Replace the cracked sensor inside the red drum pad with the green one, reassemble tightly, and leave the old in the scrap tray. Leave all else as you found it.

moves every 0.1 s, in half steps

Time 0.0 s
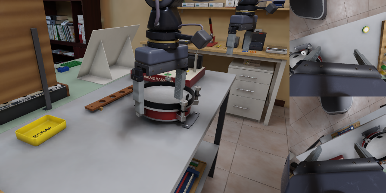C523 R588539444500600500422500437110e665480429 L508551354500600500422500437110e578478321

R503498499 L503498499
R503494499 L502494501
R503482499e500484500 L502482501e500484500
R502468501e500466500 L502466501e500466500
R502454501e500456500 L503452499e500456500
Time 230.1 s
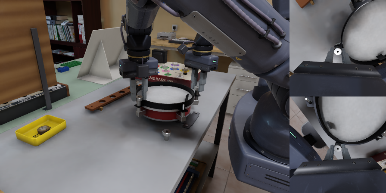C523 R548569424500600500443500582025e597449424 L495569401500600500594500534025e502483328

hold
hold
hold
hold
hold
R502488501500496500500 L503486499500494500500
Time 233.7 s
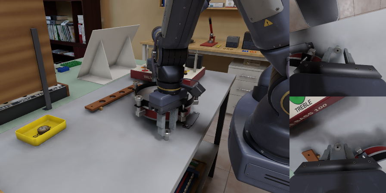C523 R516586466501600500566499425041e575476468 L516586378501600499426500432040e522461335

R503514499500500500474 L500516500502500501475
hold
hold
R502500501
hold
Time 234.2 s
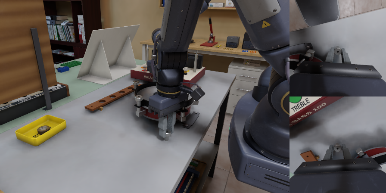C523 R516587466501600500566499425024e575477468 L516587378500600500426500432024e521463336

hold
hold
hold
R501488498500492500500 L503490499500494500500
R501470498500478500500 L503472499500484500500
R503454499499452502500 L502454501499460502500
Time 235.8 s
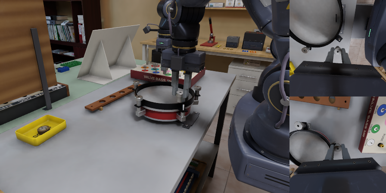C523 R521560457500600501530499595023e591472476 L527560390501600500588499452024e543451332

R522506461498412499500 L529510527500434500500
R518510472498432499500 L520510517500454500500
R511510485500456500500 L512508508500472500500
R504506493500478500500 L504504501502486501500
R501504496500488500500 L503504499502492501500e493502502
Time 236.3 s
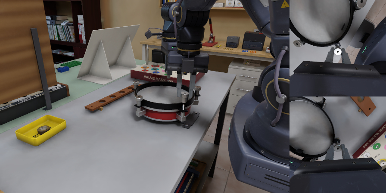C523 R524563452500600501484499599023e592474478 L530563393500600501598500482024e543450337

L503502499500496500500
hold
hold
R501506498 L501504498
R501512498 L501512498
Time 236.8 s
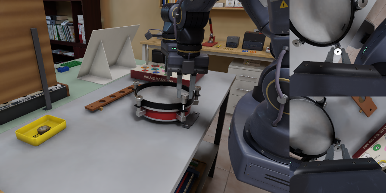C523 R524564451500600501483499599023e591474478 L530564393501600500599499484024e542451338

R501512498 L501512498
R501508498 L501508498
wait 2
R503498499
hold
R503500499 L500500500
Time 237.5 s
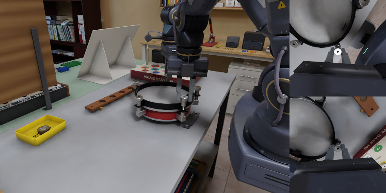C523 R524566451500600501483499599023e590475478 L530566393501600500599499484024e542451339

R503506499 L500506500
R500510500 L503512499
R500510500 L503512499
R501508498500508500500 L501508498500508500500
R503504499500548500500 L501502498500548500500
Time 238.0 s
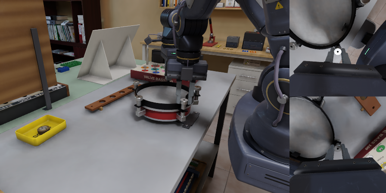C523 R524568451500600501490499599023e589476479 L530568393501600500597499477024e540452341

R501500498500594500500 L501500498500594500500
R503500499500616500500 L503500499502616501500
R501500498500618500500 L503500499502618501500
R501500498500618500500 L503500499500618500500
R501500498502618501500 L503500499500618500500e472514488
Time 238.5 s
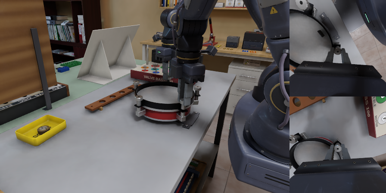C523 R524568452501600500583499556023e588470472 L530568393500600500526500403024e535454339

R501500496502618501500 L503500499500618500500
R501500496500618500500 L503500499500620500500
R501500496500620500500 L503500499500622500500
R499500496500620500500 L503500499500620500500
R499500496500622500500 L503500499500620500500
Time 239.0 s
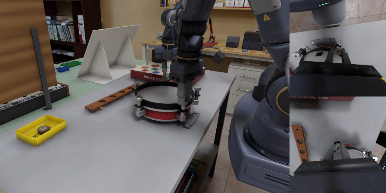C523 R524568452501600500586499449023e587465464 L530568393500600499424499435023e529457336

R499500497502620501500 L503500499500620500500e470518488
R499500497500618500500 L501500498500618500500
R499500497500620500500 L501500498500618500500
R497500497500618500500 L501500498500618500500
R497498497500618500500 L501500498500620500500
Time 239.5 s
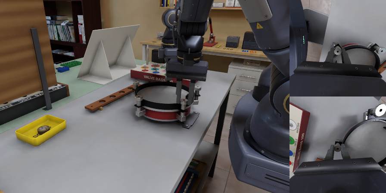C523 R525568451501600499493499400023e586461456 L530568393499600500408499540023e522461332

R498498499502618501500 L501500498500620500500
R498500499502622501500 L501500498500620500500e468526487
R498498499500620500500e491494471 L501498498500618500500
R498498499502620501500 L501498498500620500500
R498498499502620501500 L501498498500622500500
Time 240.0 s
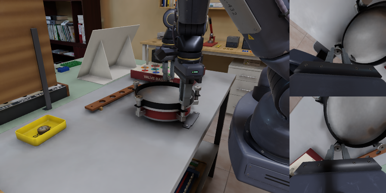C523 R524568451500600499407500464023e584459447 L530568393500600501496499600023e515468329

R497498501502620501500 L501498498500620500500
R499498502502618501500 L500498500500618500500
R499498502502618501500 L500498500500618500500e465540492
R500498500500622500500 L500498500500622500500
R502498501500622500500 L500498500500622500500
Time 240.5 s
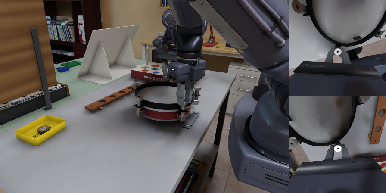C523 R524569451499600500427500568023e581457436 L530568393500600500588499547023e506477326

R502498501501620498500 L502498501500620500500
R502498501501612498500 L502498501500612500500e472542495
R502498501500570500500 L502498501500570500500
L502498501500524500500
hold
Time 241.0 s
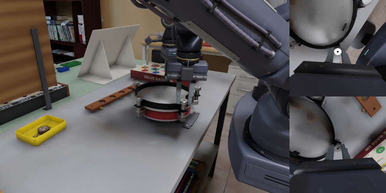C523 R524569451499600500483500599023e578458427 L530568393501600500599500484023e501484325

hold
R503498499500500500511 L502498501500500500511
hold
hold
hold
R502500501500492500500 L503500499500492500500
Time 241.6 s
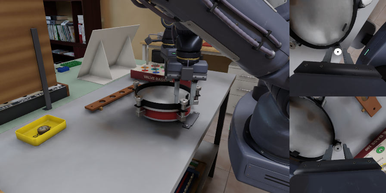C523 R524568451499600500482500598034e578458427 L530568393501600500599499484034e501484325

R502500501500450500500 L503500499500450500500
R502498501500406500500 L502500501500406500500
R502498501500384500500 L502498501499384502500e525462506
R503498499500382500500 L503498499499382502500
R503498499500380500500 L503498499500380500500
